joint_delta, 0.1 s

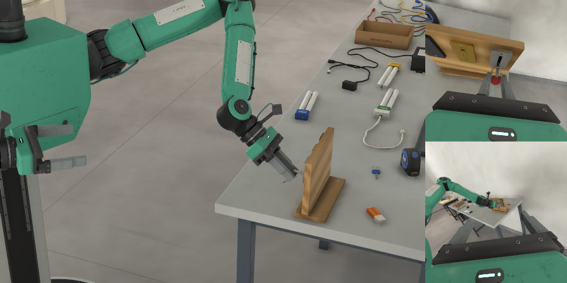R joints 26 17 0 138 -99 77 -4, 459 -98 1153, 35 93 -7, 93 -35 -13, 110. L joints -50 125 26 119 -144 56 110, 626 419 952, 70 30 -65, 40 -92 1, 23. Torso joints 603. Base. Camera 1593 -782 1825, -64 62 -46, 69 72 1

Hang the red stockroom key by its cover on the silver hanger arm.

L497501501494500496499495 B500500500
